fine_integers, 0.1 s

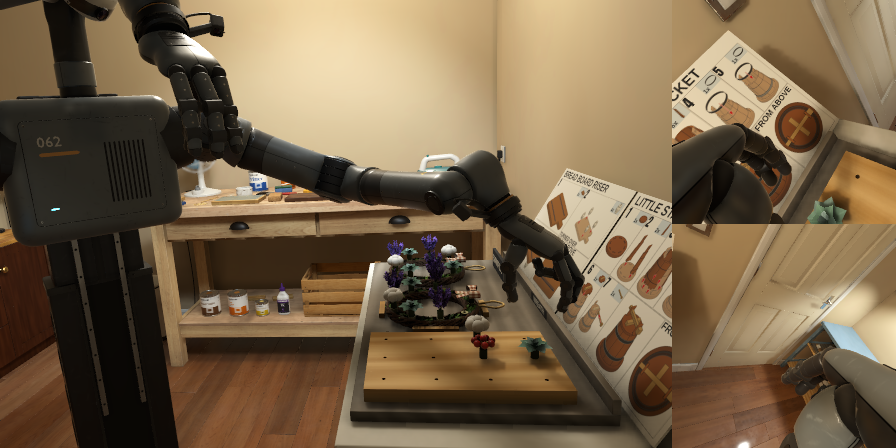R 502 65 429, 0 0 -100, 100 0 0, 96, tips 17 -13 122, 29 106 123, 6 107 125, -18 107 121. L 635 535 143, -1 1 -100, -92 -39 0, 59, tips 17 -9 123, 27 -85 125, 6 -85 125, -13 -40 67. Base. Camera 1076 -143 449, -81 54 -21, 57 82 -7
50165,6497,42891,-22210,-22216,10,9600,1684,-1269,12194,2906,10596,12350,560,10699,12461,-1797,10679,12108,63492,53453,14311,-26169,17321,139,5948,1678,-869,12341,2700,-8468,12511,560,-8466,12474,-1309,-4017,6695,0,0,0

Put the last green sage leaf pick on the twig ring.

50124,6493,42901,-22211,-22211,3,9600,1682,-1267,12195,2905,10594,12350,560,10697,12462,-1797,10676,12109,63635,53130,12185,-26162,17330,132,5929,1688,-924,12294,2660,-8489,12510,560,-8442,12416,-1313,-4016,6706,1,2,-3
